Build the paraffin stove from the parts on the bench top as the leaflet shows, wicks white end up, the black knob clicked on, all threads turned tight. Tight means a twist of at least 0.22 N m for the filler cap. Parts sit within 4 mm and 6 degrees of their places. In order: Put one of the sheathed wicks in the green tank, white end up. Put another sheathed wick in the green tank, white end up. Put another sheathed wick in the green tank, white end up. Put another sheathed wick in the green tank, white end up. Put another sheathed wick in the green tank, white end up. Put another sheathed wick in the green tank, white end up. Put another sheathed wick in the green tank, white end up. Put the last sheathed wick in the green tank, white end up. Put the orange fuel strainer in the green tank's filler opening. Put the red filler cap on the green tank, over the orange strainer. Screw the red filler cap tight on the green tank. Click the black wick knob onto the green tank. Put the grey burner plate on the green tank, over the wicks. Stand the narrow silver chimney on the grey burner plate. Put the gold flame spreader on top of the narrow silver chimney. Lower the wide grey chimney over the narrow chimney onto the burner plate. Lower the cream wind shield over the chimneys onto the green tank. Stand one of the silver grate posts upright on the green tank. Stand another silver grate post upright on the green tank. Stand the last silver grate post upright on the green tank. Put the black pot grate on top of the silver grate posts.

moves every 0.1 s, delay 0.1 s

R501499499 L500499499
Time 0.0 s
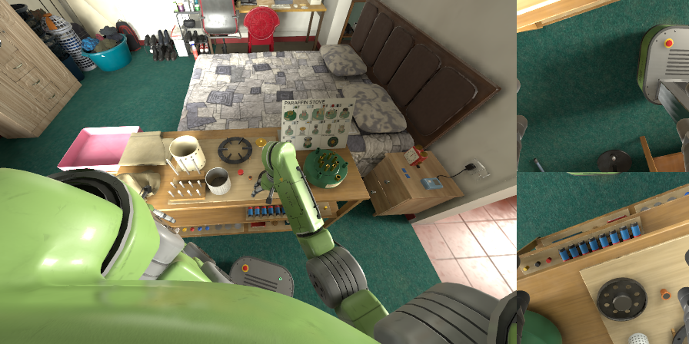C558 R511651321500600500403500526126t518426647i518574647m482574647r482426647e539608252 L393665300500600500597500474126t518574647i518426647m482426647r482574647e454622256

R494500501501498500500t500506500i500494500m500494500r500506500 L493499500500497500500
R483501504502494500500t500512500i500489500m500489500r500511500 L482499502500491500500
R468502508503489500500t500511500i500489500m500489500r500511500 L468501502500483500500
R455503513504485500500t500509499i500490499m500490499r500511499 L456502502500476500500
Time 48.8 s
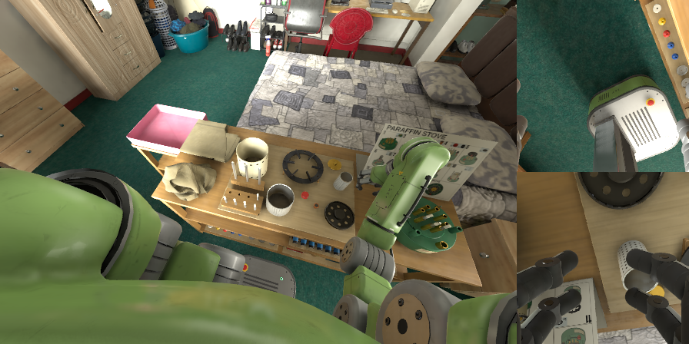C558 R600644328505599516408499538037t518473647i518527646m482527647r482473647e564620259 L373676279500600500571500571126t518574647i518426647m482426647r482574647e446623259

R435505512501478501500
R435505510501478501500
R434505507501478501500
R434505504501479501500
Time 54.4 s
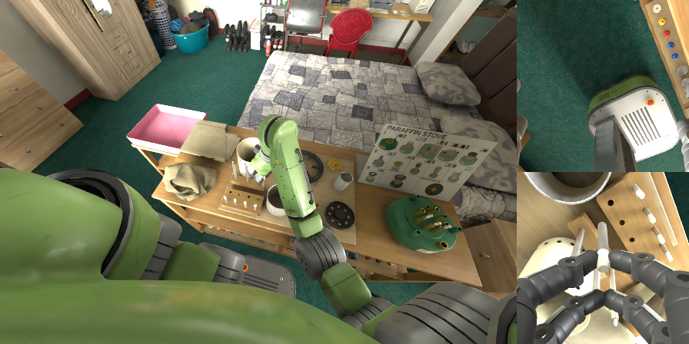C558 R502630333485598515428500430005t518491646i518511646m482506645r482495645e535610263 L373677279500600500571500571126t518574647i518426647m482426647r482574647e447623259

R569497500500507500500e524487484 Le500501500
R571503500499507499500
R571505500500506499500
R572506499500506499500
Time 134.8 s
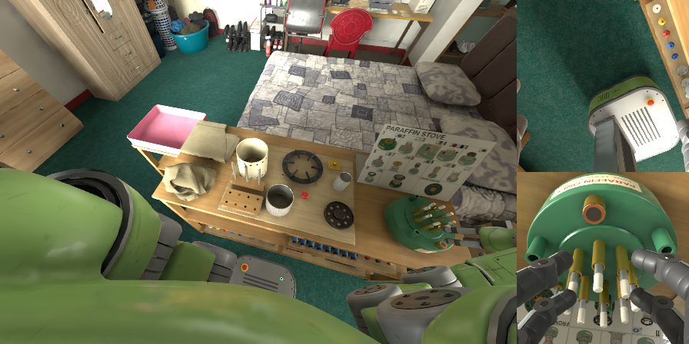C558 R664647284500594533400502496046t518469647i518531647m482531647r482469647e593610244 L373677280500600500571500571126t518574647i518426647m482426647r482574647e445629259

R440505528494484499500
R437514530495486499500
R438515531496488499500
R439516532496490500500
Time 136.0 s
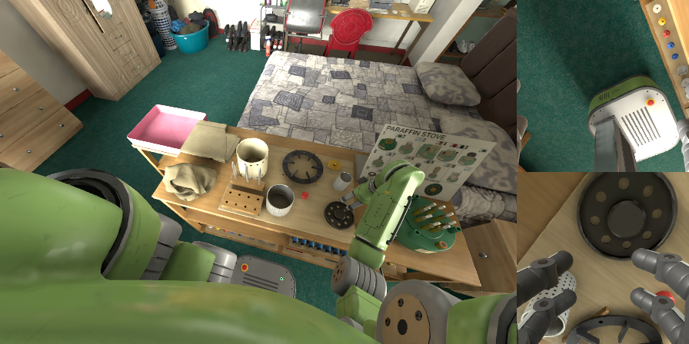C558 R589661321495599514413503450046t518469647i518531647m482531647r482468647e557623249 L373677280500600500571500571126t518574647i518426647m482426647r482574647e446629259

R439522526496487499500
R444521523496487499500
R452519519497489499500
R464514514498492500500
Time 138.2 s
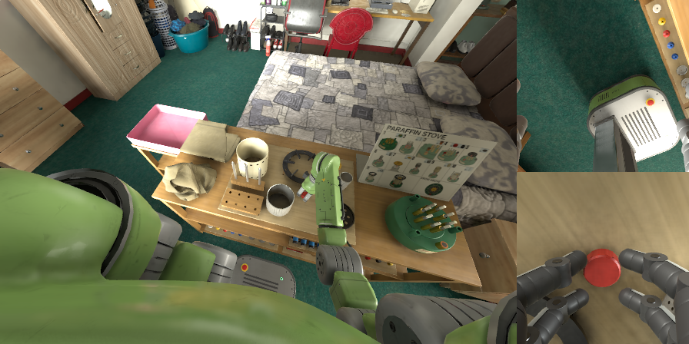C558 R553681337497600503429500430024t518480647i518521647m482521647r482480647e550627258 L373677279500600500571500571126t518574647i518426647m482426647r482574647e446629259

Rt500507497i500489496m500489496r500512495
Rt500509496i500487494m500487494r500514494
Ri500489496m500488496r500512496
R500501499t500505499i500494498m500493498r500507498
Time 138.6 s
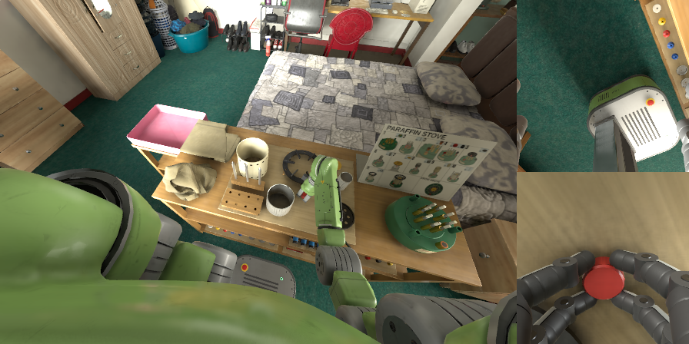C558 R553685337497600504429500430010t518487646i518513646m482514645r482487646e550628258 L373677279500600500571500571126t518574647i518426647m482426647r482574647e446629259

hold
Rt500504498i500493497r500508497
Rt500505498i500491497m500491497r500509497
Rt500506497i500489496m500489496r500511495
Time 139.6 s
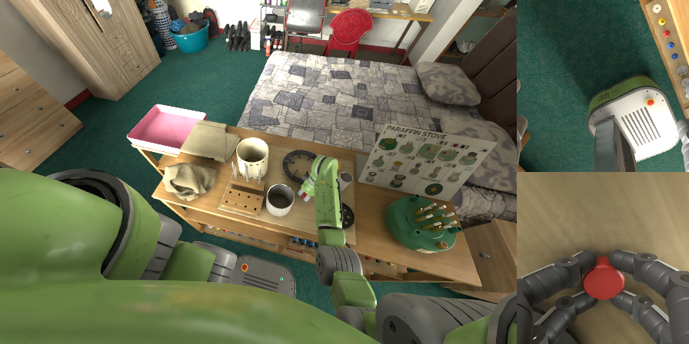C558 R555685336497600504429500430008t519488645i518513645m482513645r482487646e550628257 L373677279500600500571500571126t518574647i518426647m482426647r482574647e446629259

R540479472500499500500i500490496m500490496r500511496
R547476468t499506498i500489496m500489496
R552476466
R554477465499500500500
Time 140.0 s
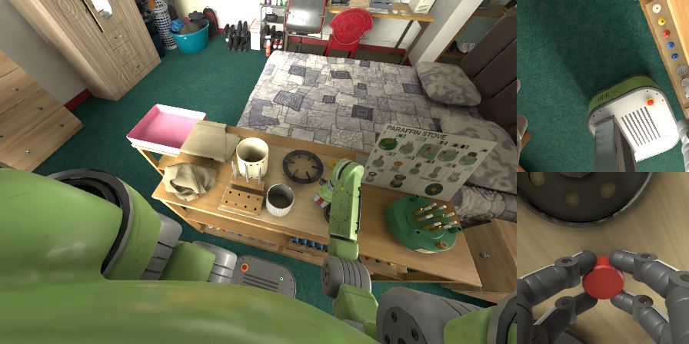C558 R570677325496600505430501429008t519488646i518513646m482514646r482487646e553626249 L373677279500600500571500571126t518574647i518426647m482426647r482574647e446629259

R555479464
R555481465
R555482465
R556483465
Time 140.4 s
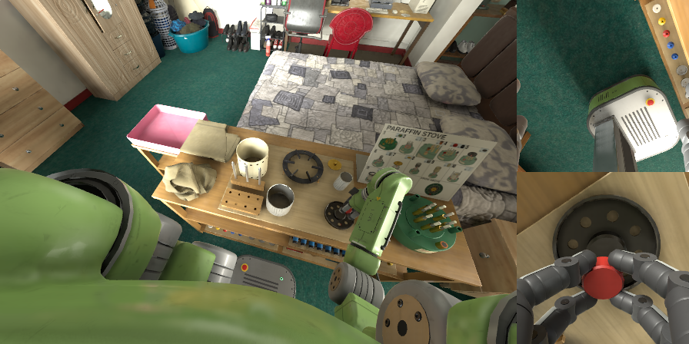C558 R593668311496600505430500429008t519488646i518512645m482513646r482487646e556622244 L373677280500600500571500571126t518574647i518426647m482426647r482574647e446629259

R557484465499499499500
R558485465
R558486465
R558486465
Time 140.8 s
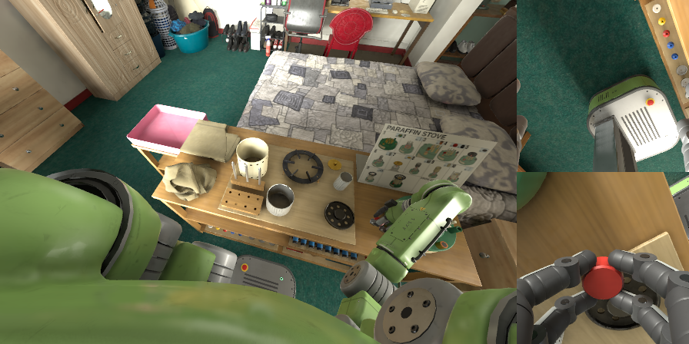C558 R617661296496600504430500428008t519488646i518512645m482513646r482487646e563617245 L373677280500600500571500571126t518574647i518426647m482426647r482574647e446629259

R558486466
R558486467
R559486468
R560485473
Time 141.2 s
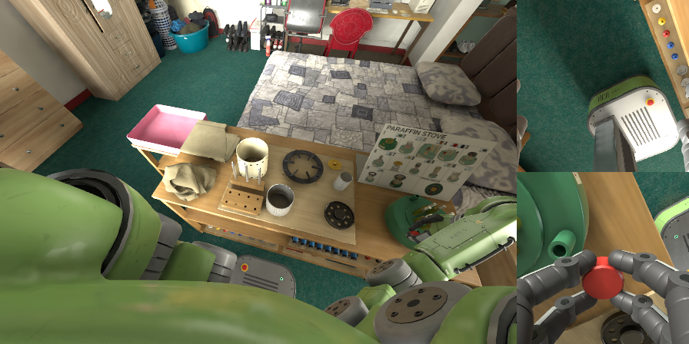C558 R641656282495600504430500428008t519488646i518512645m482513646r482487646e577610246 L373677280500600500571500571126t518574647i518426647m482426647r482574647e445629259

R560486480
R548497496500499499500
R534510511
R517517513
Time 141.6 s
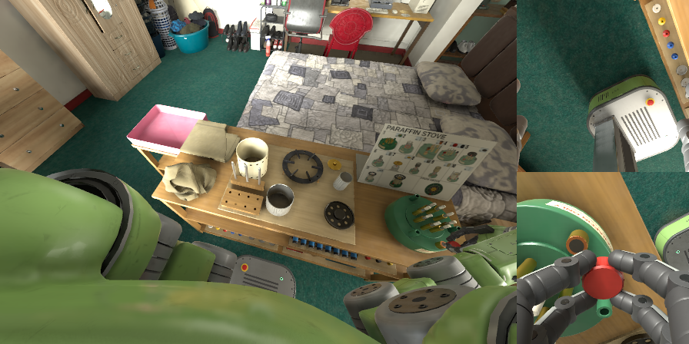C558 R664652275495600504431499428008t519488646i518512645m482513646r482487646e596603248 L373677280500600500571500571126t518574647i518426647m482426647r482574647e445629259

R506516507
R500510502
Rt500505498i500492497m500491497r500510496
Rt500504499i500494498m500493498r500508497
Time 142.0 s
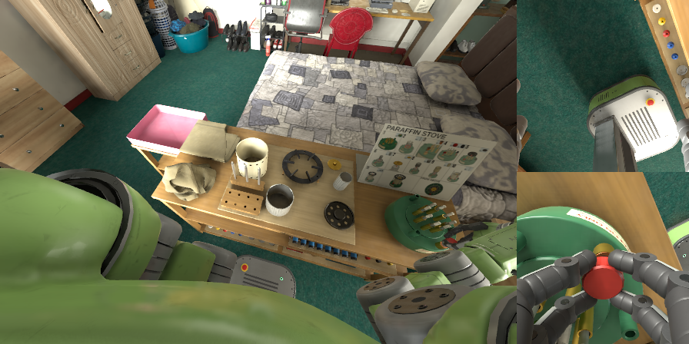C558 R669658278495600504431499428008t519488646i518512645m482513646r482487646e600604250 L373677279500600500571500571126t518574647i518426647m482426647r482574647e445628259

R499499499500500499500
Rm500493497
hold
hold
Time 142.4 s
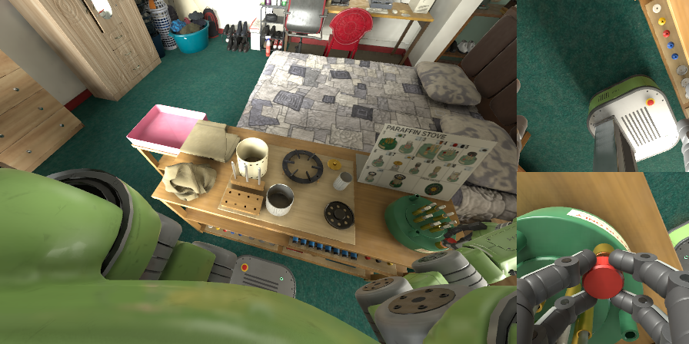C558 R669658278496600504431500428009t519488646i518513646m482514646r482487646e599604250 L373677280500600500571500571126t518574647i518426647m482426647r482574647e445629259

hold
hold
R498499499
hold
hold
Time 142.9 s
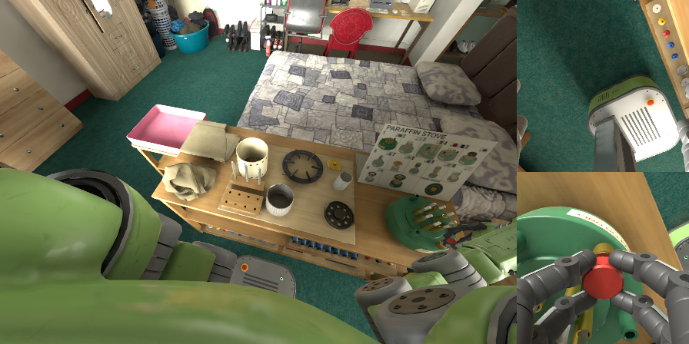C558 R669659278496600504431500428009t519488646i518513646m482514646r482487646e599604250 L373677280500600500571500571126t518574647i518426647m482426647r482574647e445629259

hold
R499505499
R499512498
R499514498
R500511499
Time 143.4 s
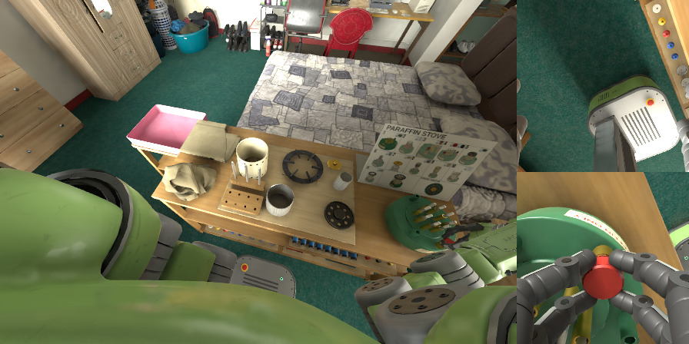C558 R669661278496600504431500428009t519488646i518513646m482514646r482487646e599606250 L373677280500600500571500571126t518574647i518426647m482426647r482574647e445629259

R500506499
hold
hold
R499500499500520500500t500502499i500496499m500496499r500504499
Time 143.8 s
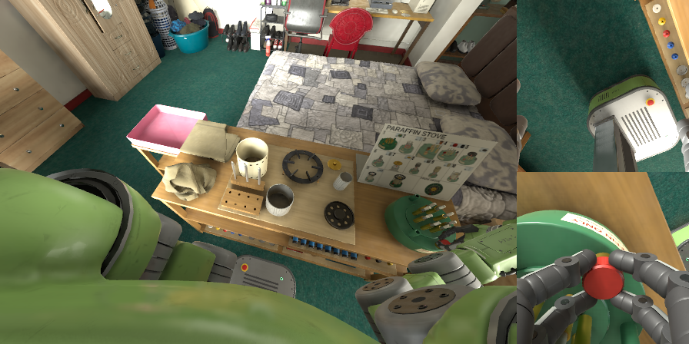C558 R669664278496600504431500428009t519488646i518513646m482513645r482487646e599607250 L373677280500600500571500571126t518574647i518426647m482426647r482574647e445629259

R499500499500541500500t500501500i500500501m500500501r500501500
R498500499500549500500t500501500i500499500m500499500
R498500499500549500500t500501500r500501500
R498501499500550500500i500499499
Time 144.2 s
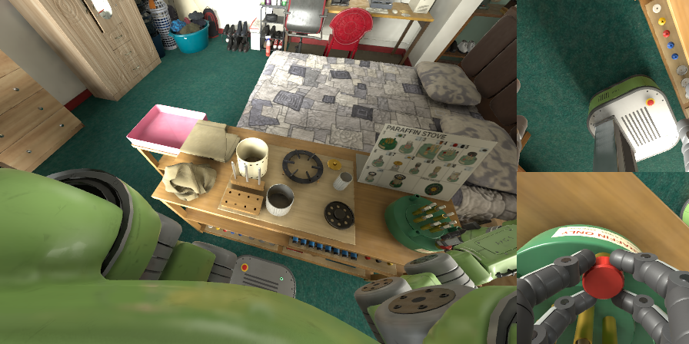C558 R669664278499600505406500467010t519487647i518513647m482515646r482486646e598610249 L373677280500600500571500571126t518574647i518426647m482426647r482574647e445629259

R498501499500550500500
R498500499500550500500r500502499
R498500499500546501500t500502499i500499500
R498500499500529501500t500503499m500498499r500503499
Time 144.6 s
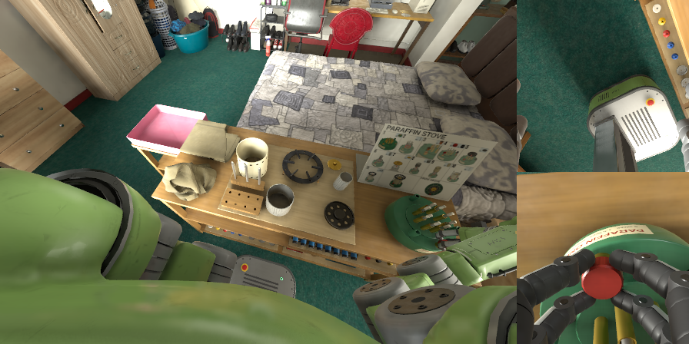C558 R669664277503600505408501539010t519487647i518513646m482514646r482486647e596614249 L373677280500600500571500571126t518574647i518426647m482426647r482574647e445629259

R499500499500511500500
Ri500498500
Rr500504499
Rt499500499i500501499m500500499r500501499
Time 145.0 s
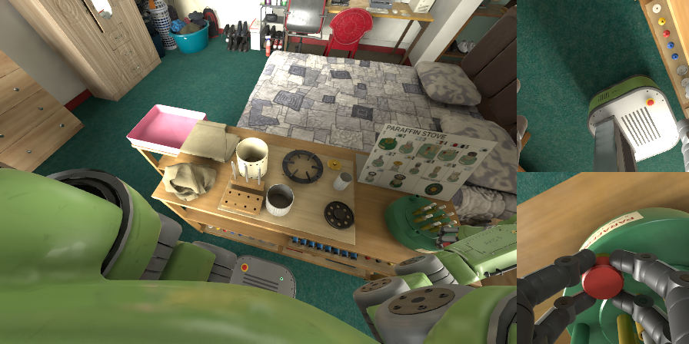C558 R669664277503600504421500561010t519487647i518513646m482514646r482486646e595615249 L373677279500600500571500571126t518574647i518426647m482426647r482574647e445629259

Rt499492499i500508499m500507499r500494499
R498500499500498500500t499490499i500511499m500510500r500491499
R498499499500492500500t499489500i500512501m500512501r500490500
R499498499500484499500t500496500i500505501m500505501r500492500
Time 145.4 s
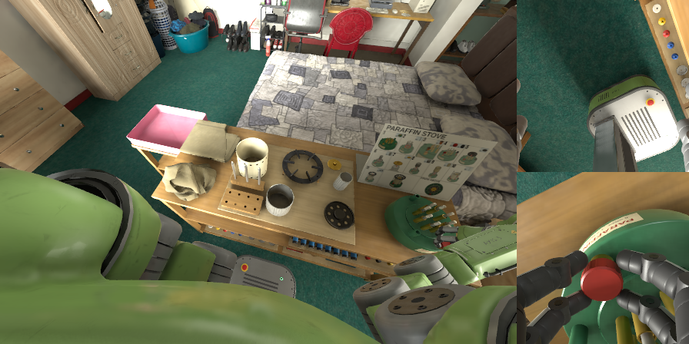C558 R668665277503600504419500559025t518479646i518521645m482521645r482480645e595615249 L373677279500600500571500571126t518574647i518426647m482426647r482574647e445629259

R500499499499472499500t500500501i500500501m500500501r500498501e500493500 Le500501500
R500500499498461499500r500501501
R500500500498456499500
R499500500498455500500
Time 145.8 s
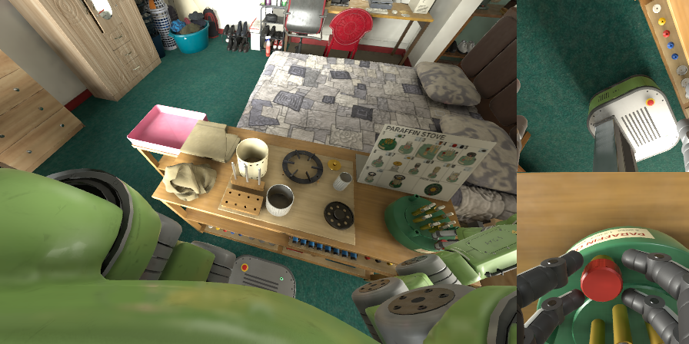C558 R669665277502600503402502517029t518478647i518523647m482523646r482476646e595613249 L373677280500600500571500571126t518574647i518426647m482426647r482574647e445629259

R500499500497455500500
R500499500498455500500
R499500500499456500500
R499500500499459500500
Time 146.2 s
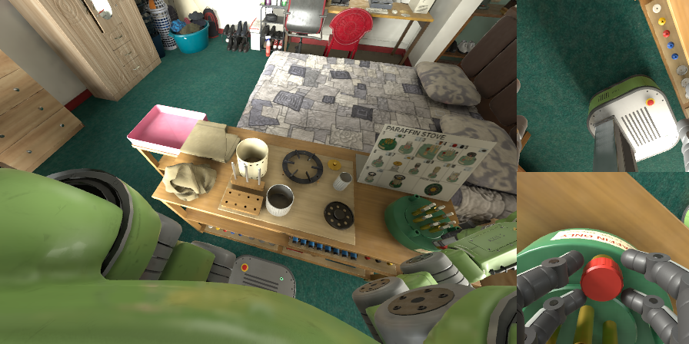C558 R669666278500600501412501453029t518478647i518522647m482523646r482477647e596610250 L373677279500600500571500571126t518574647i518426647m482426647r482574647e445629259

R499499499499474500500
R499498499499490500500
hold
hold
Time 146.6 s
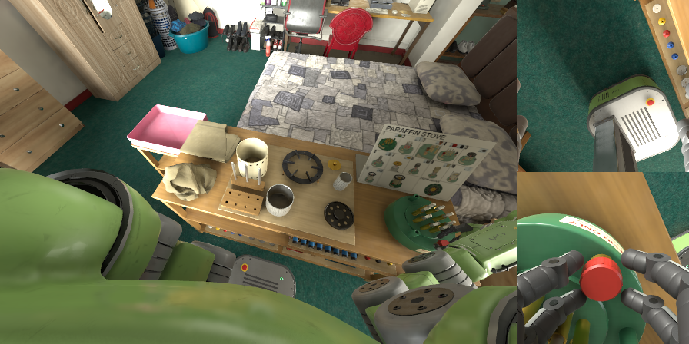C558 R668666278500600500431500427029t518478647i518522647m482523646r482477647e597609250 L373677280500600500571500571126t518574647i518426647m482426647r482574647e445629259

Rt500503500i500497500m500498500r500503500
Rt500505500i500495500m500495500r500505500
Rt500505500i500495500r500505500
Rt500505500i500495500m500495500r500505500
Rt500505500i500495500m500495500r500505500
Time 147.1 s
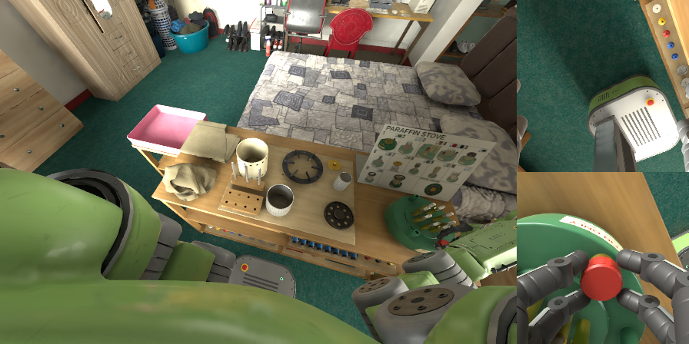C558 R668666278500600500431500428020t518482647i518518647m482519646r482482647e597609250 L373677280500600500571500571126t518574647i518426647m482426647r482574647e445629259

Rt501500500m500495500
R499500499t500503499i500497499m500497499r500504499
Rt500506497i500494497m500495497r500506497
R499499499500503500500t500507497i500493497m500495497r500507497
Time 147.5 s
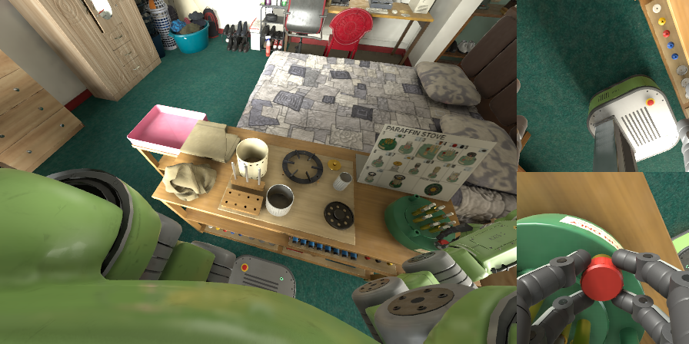C558 R669666278500600500431500428015t518484647i518515647m482514646r482485647e597609250 L373677279500600500571500571126t518574647i518426647m482426647r482574647e445629259

R499499499500520500500i500493497m500495498r500507497
R499499499501539500500t500506497i500492497m500495498r500507497
R499499499501548500500t500505498i500494498m500496499r500505498
R499498499500550500500t500506498i500492497m500495498r500506497
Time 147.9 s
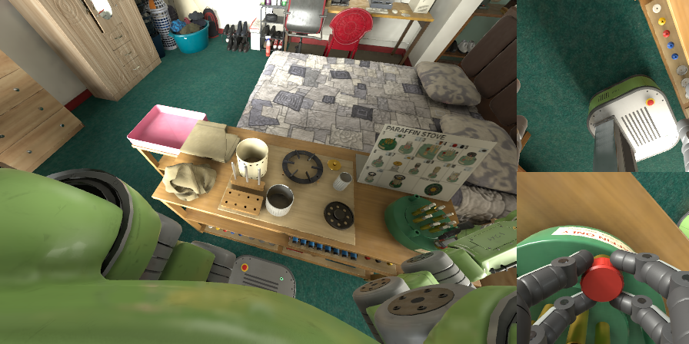C558 R668666278500600500409500458012t519486646i518514646m482512645r482487645e597610250 L373677279500600500571500571126t518574647i518426647m482426647r482574647e445629259

R499498499500550500500t500507498i500491497m500494498r500508497
R499498499500549500500t500508497i500490496m500493497r500510496
R499498499500549500500
R499498499500546500500
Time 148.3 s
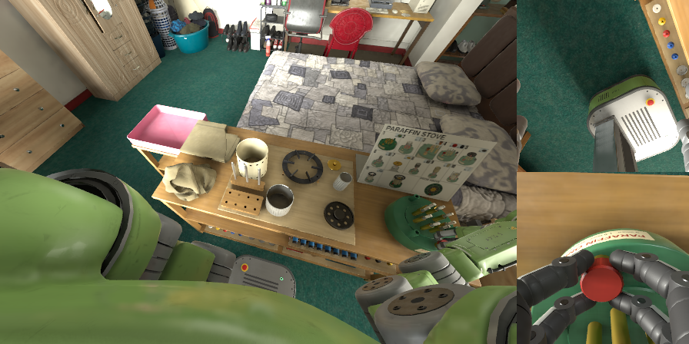C558 R668666278500600500402500521011t519486646i518513645m482512645r482487645e597612250 L373677279500600500571500571126t518574647i518426647m482426647r482574647e445629259

R498498498500529500500
R498498498500511500500
hold
hold
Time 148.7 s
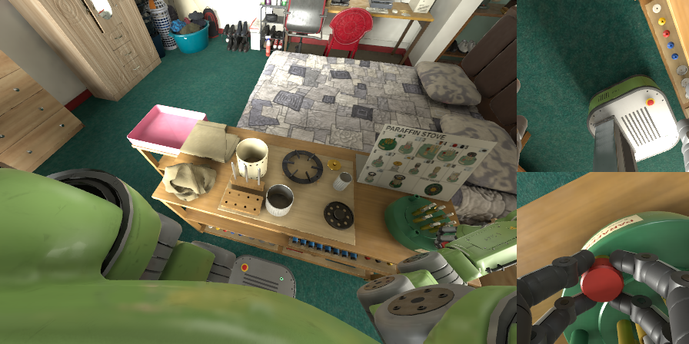C558 R668666277500600500421500561011t519487646i518513645m482512644r482487645e597614250 L372677279500600500571500571126t518574647i518426647m482426647r482574647e445629259

R498498499500500500500
hold
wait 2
R498498499500499500500t499505498i501492497r501507497
R498498498500497500500t500502499i500496499m500497499r500503499
